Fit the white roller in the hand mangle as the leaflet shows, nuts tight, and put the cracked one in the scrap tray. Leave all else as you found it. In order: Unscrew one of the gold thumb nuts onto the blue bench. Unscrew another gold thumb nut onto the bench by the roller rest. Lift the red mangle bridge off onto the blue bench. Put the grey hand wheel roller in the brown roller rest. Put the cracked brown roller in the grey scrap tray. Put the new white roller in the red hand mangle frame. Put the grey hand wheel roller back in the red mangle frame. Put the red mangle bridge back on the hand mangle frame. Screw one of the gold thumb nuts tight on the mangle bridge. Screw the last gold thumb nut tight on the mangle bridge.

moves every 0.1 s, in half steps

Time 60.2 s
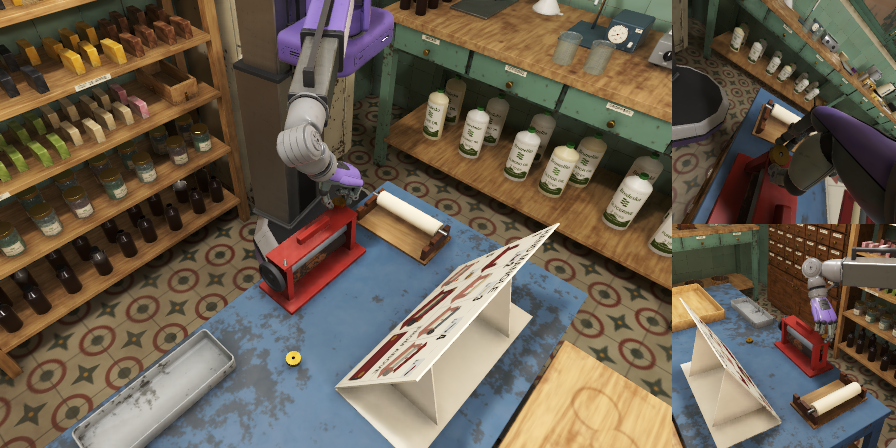C546 R503676444496600499592504539032t515523621i524570624m506571622r493529565l483531557e484622455

R499498503500612500500t500495500m500505500l500500505
R501498502499614498500t500498501i500504499r499501509l500501510
R500498500497614499500l500500505
R501496502498616501500l500500506
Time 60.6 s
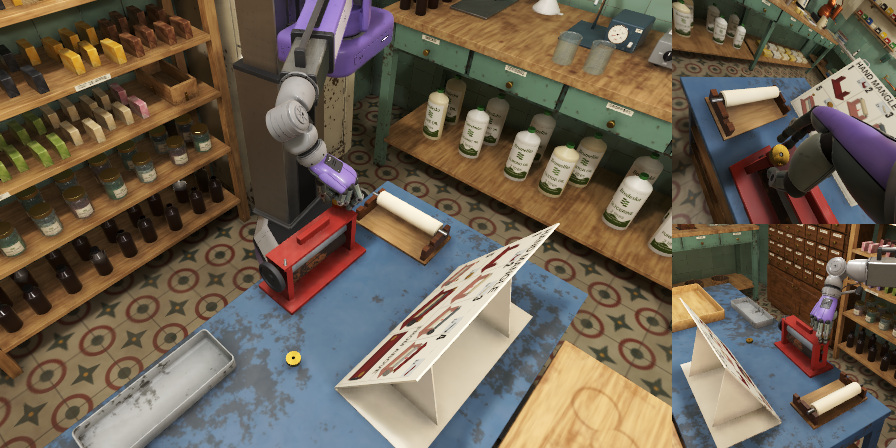C546 R503676444496600502595504468038t515521622i524574623m506574623r492530574l482531565e482622470

R499498503498616501500r500501503l500500504
R499498503497616499500r500501503l500500504
R499498503496614502500
R501498502496612502500r499501502l500501502
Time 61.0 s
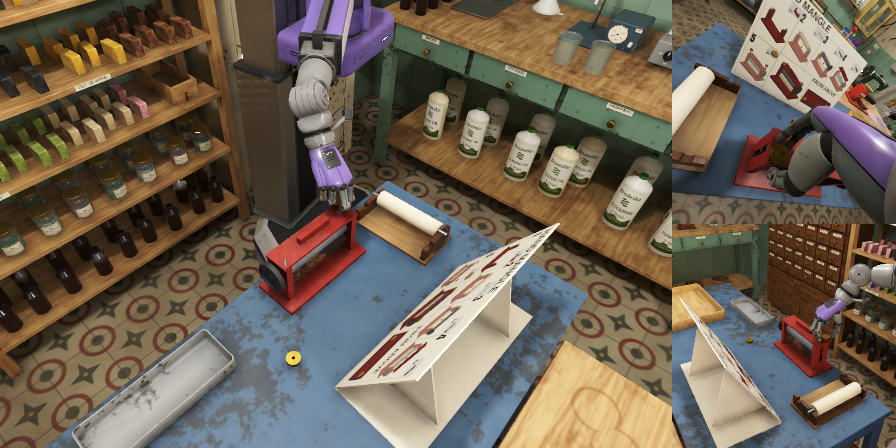C546 R503676444499600505538505408038t515521622i524574623m506574623r492531577l482531569e490621489

R503498501496612502500
R502498499498606501500
R502496499499604503500l500501501
R500498500499608503500l500501501
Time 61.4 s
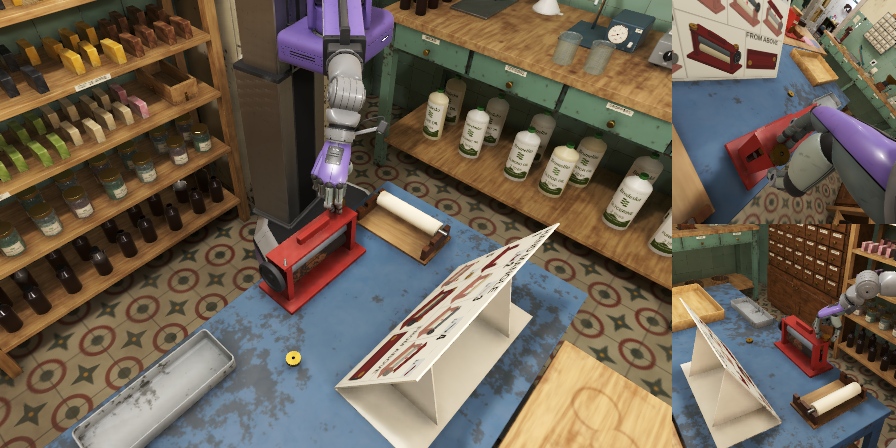C546 R503676444503600504462505408038t515521622i524574623m506574623r491531578l482532570e506621494

R500498500499612503500
R500498500500614504500
R500498500500616504500
R500498500502616504500
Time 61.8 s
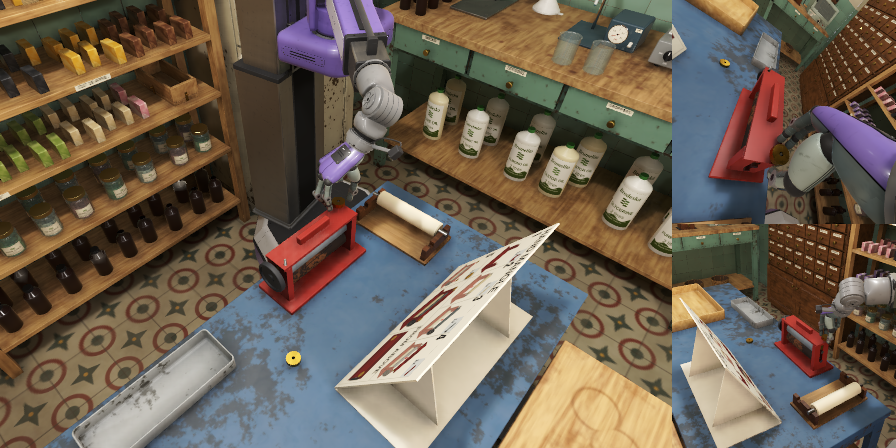C546 R503676444504600500406504467038t515521622i524574623m506574623r491532578l482532570e520621483

R500498500503616501500
R500498500503614501500
R498498501503616501500
R498498501503612501500
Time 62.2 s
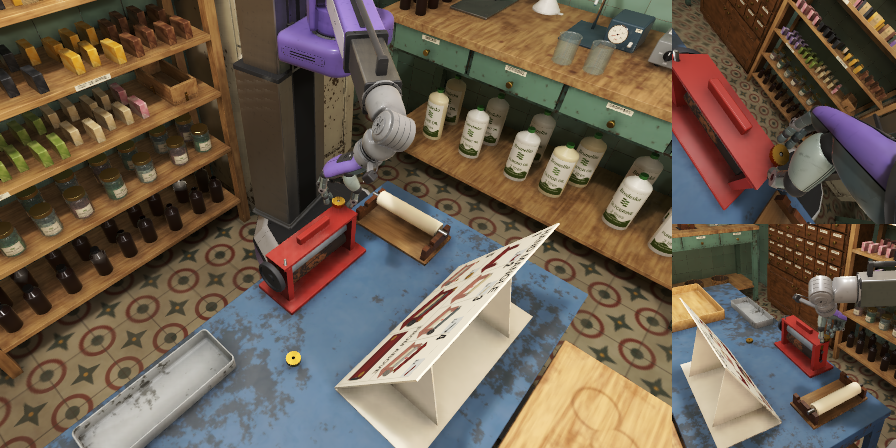C546 R503676444504600497413505549038t515521622i524574623m506574623r491532578l482532570e524622462

R500496500503580501500
R500496500503536501500
hold
hold
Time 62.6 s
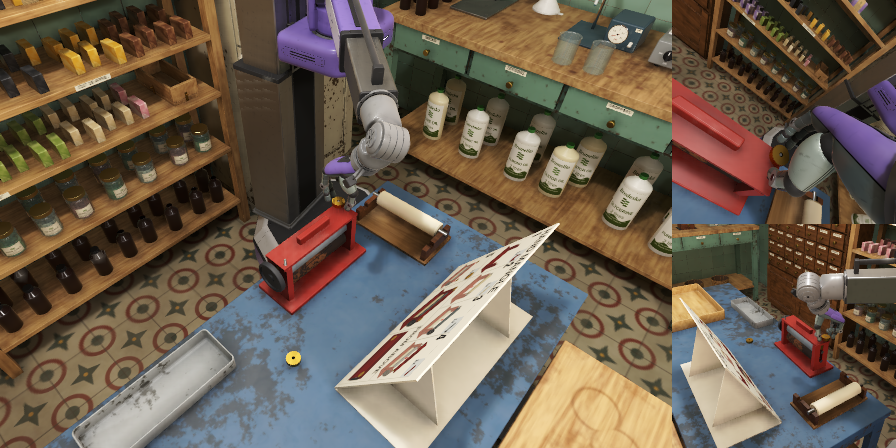C546 R503675444502600497428504570038t515521622i524574623m506574623r491532578l482532570e521622453

Rt500501500i500501500
Rt500505500i500497500m500496500
R498498501502498499500t500506500
Rm500496500
Rt500505500i500497500m500496500
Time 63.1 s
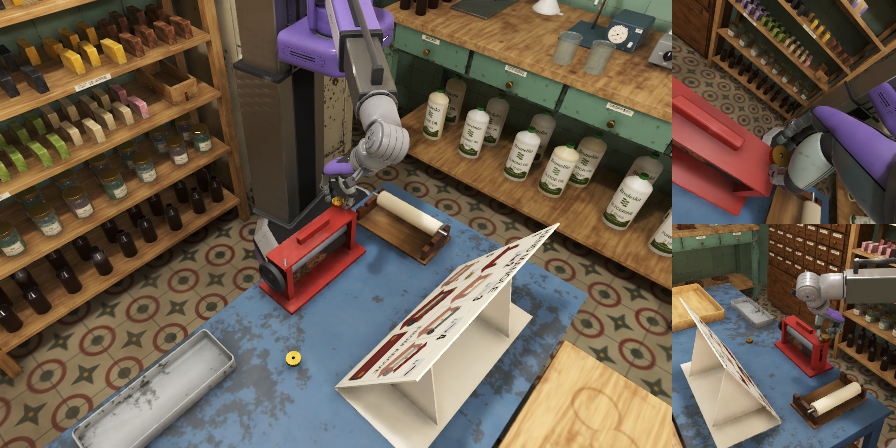C546 R503675444503600498428503569030t515525622i524571623m506570623r491532578l482532570e521622453

Rt500500499i500497500m500496500
R501498502500496500500m500496500
R501498502500490500500i500497500m500496500
R501500502500478500500m500501500
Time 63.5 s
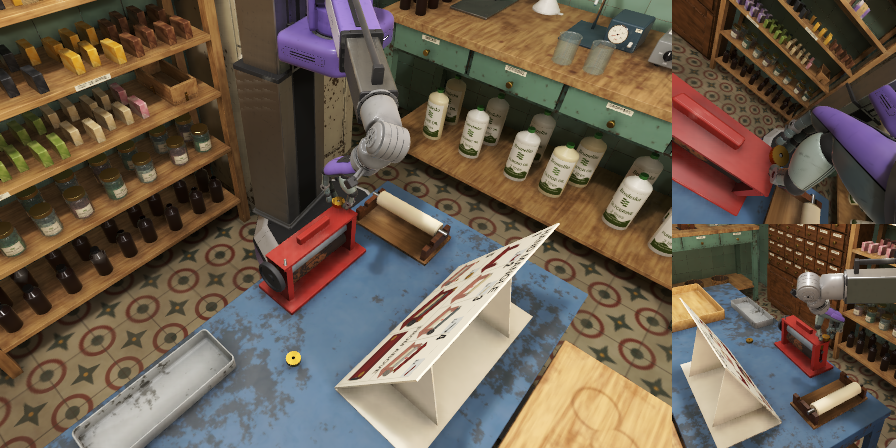C546 R503675444503600498425503567027t515525622i524568623m506566623r491532578l482532570e522622454

R501500502500464500500t500499500i500497500
R500498500497434499500i500497501
R498498501497406499500t501500500i500501500m500499500
R499498503498390501500t501511498i499497499m500493498r501499497l501500499
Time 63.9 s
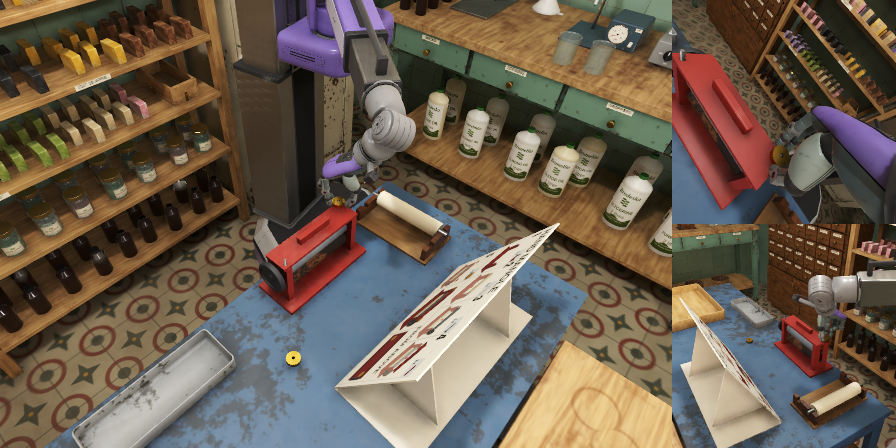C546 R503675444504600499404504527027t515525621i524566623m506568623r491532578l482532570e524622465

R501498502498386501500t502522494i499490497m500488496r501499496l501499496
R500498500498386501500t503527490i498486496m500486494l502499496
R500498500498388501500r500499496l502499496
R501498502497390499500t502525490m500486495r500499496l502500496
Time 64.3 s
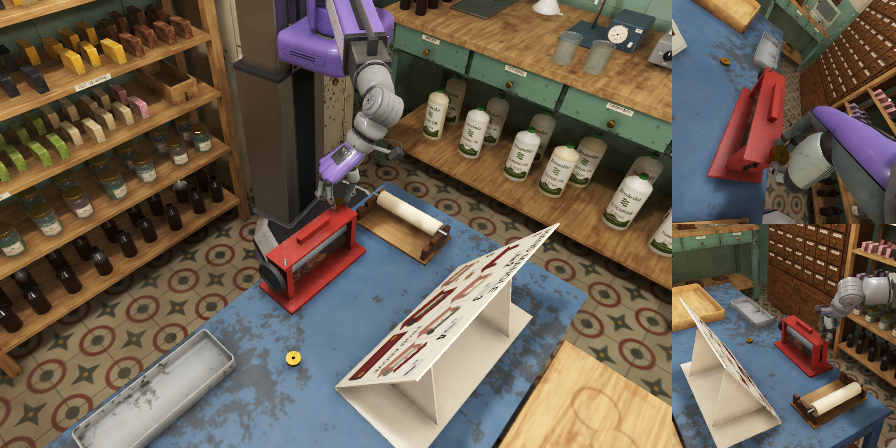C546 R503676444503600503415504447021t516528621i523565623m506564622r492530575l483531566e519621485

R501498502497388499500r500499496l501499496
R501498502497390499500r500499496l501499496
R501498502497392499500i498486496r500499496l500499496
R500498500498394496500
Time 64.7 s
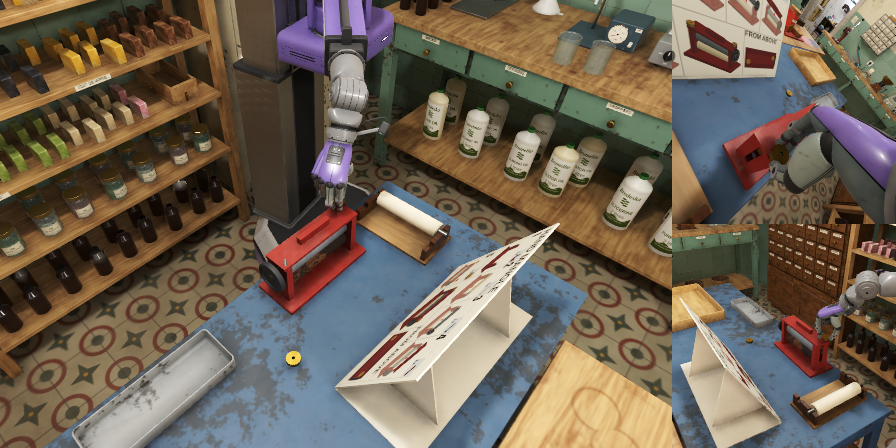C546 R503676444500600505479504402021t516529621i523566623m507565623r492529570l484530561e505621494

R500498500498392496500t500523491m499485494r500499496
R501498502499392498500r500499496l500501498
R501498502499392498500
R501498502500388496500r500500496
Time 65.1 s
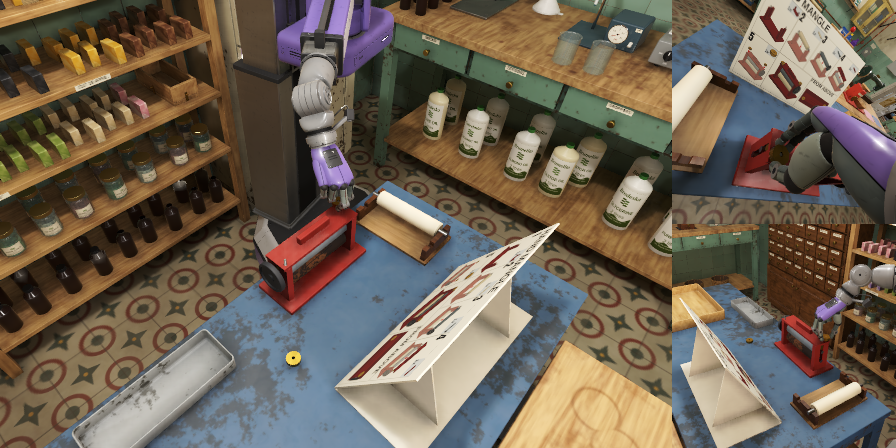C546 R503676444496600503555505417021t516529621i523566623m506565623r492528566l483531557e490621488

R501498502501386497500
R501498502501388497500
R499498503503388496500
R498498501504388498500t502524490i499488497r500501498
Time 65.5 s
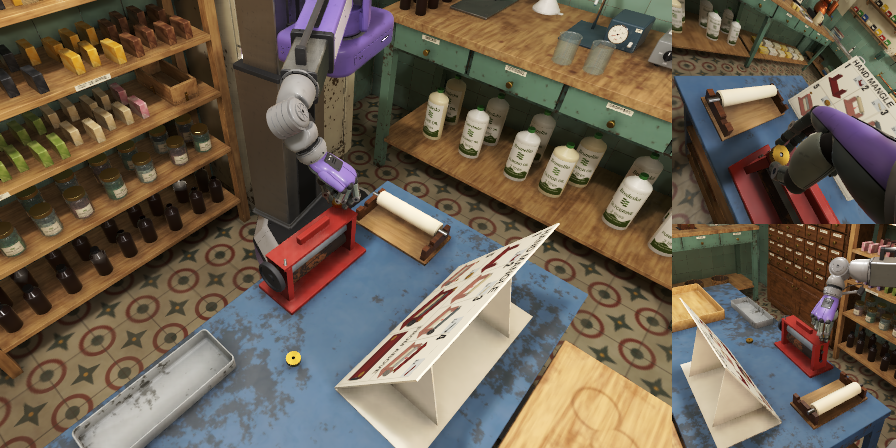C546 R503675444496600499600504495021t515529621i523565623m506565623r492528565l483531557e482622464

R498498501502388499500
R499498503502388499500
R499498503503390501500
R498498501503426501500
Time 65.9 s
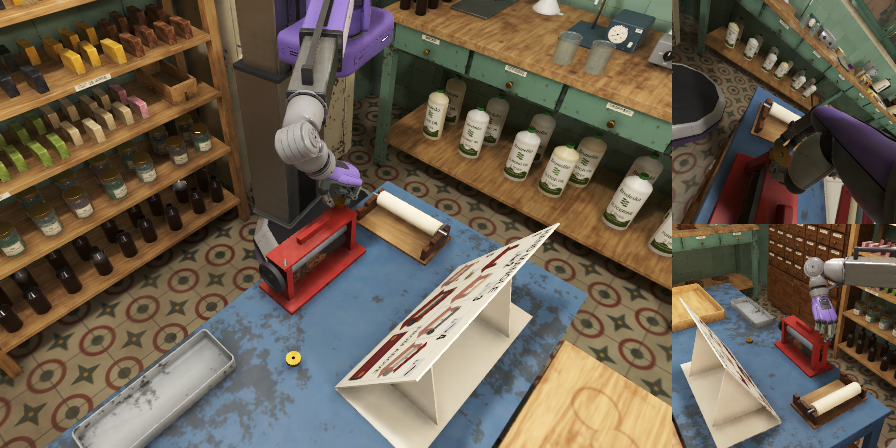C546 R503675444498600497574504567021t515529621i524565623m506565623r492529564l483531557e489622448

R500498500503470501500
hold
hold
R499498503t501515495i498493498m500491496
Rt500503500i500499500m500498500r500500499
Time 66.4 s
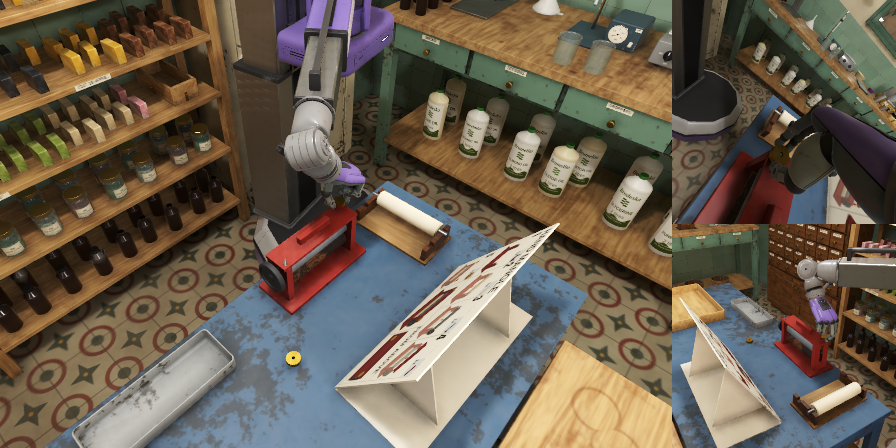C546 R503675444498600498570503572021t515529621i524565623m506565623r492529564l483531557e490622447

R499498503500502500500t500499500i500501500m500501500r500501500
Rr499500500
R500500500500506500500i500501500m500501500r499500500
R500500500500518500500t500500499i500501500r500500499
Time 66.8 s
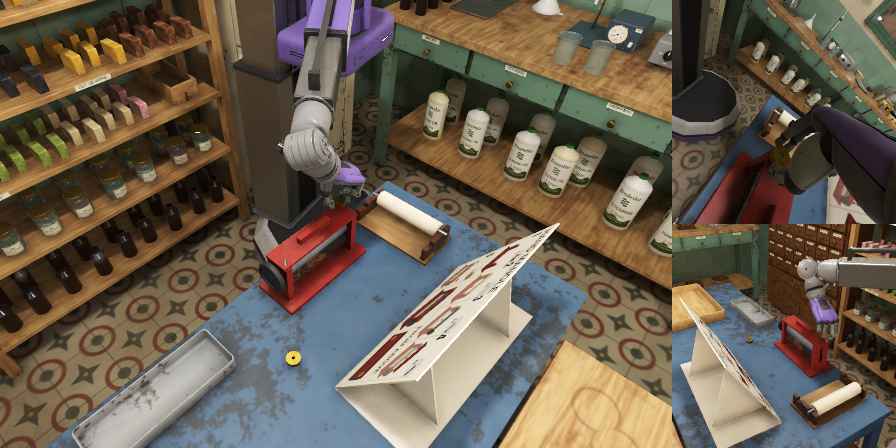C546 R503675444498600498571503570025t515527621i524567623m506567623r492529565l483531557e489622448

R501498502500556500500t500496500i500504500m500504500r500500499
R501498502500594500500t500493500i500508500m500507499r500500504l500500502
R501498502500612500500i499507500m500507499r499501507l500500509
R501498502498614501500t500497500i499503500m500503499r499501506l500500506
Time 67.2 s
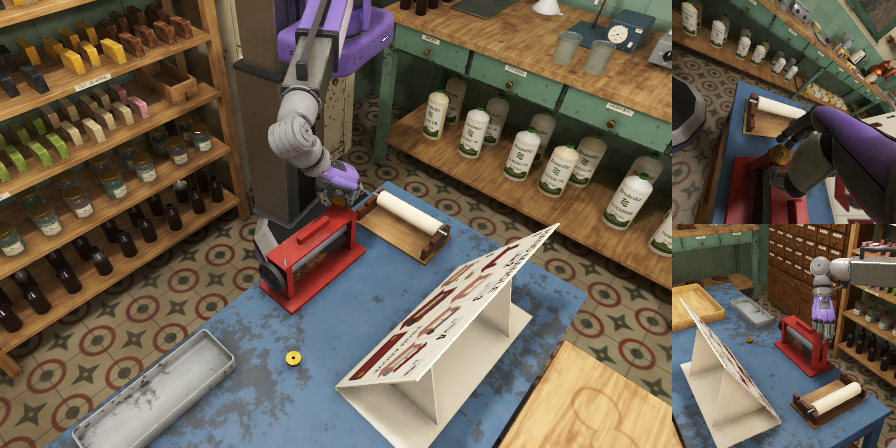C546 R503676444496600500598504520037t515522621i524574623m506574623r492529568l483531560e482622459

R501498502497616499500t500500501l500501509
R500496500497616499500m500499500r500501503
R500496500498616501500r500501503l500501506
R501498502498614501500r500501503l500501505
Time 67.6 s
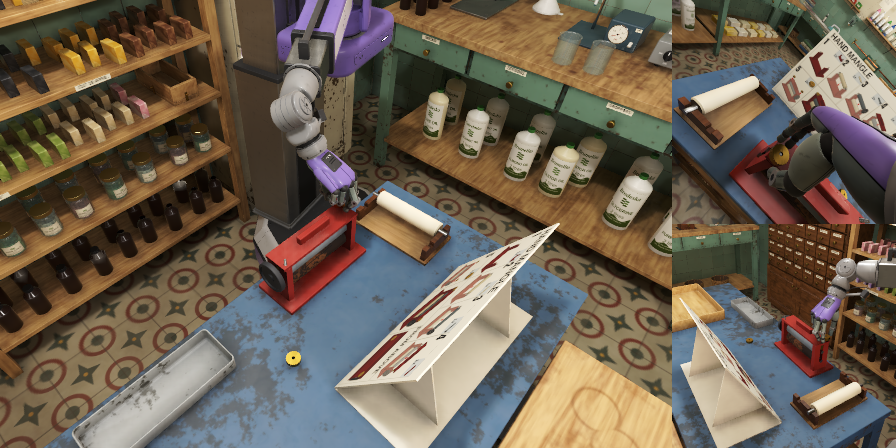C546 R503675444497600504580505440037t515521622i524574623m506574622r492531575l482531567e484621480

R501498502498616501500r500501503l500501502
R501498502496614502500l500501502
R501498502496610502500
R503496501496606502500
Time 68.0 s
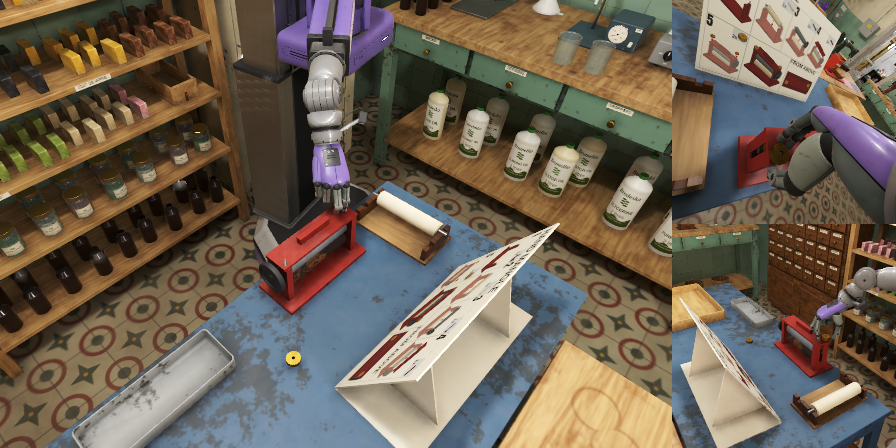C546 R503676444501600505508505400037t515521622i524574623m506574623r492532578l482532570e498621494

R502496499499604503500
R502498499499608503500
R502498499499612503500
R500498500500614504500
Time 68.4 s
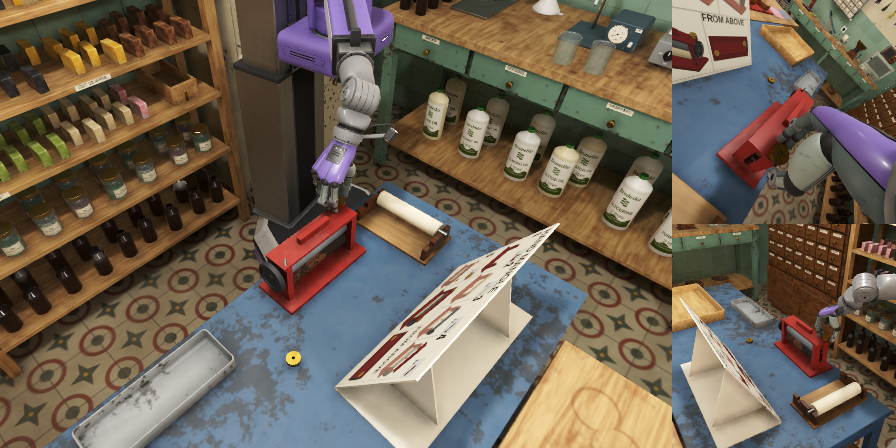C546 R503675444504600503436505424037t515521622i524574623m506574623r492532578l482532570e513621491

R499498498502616504500
R499498498502616504500
R500498500502616504500
R502498499501616502500
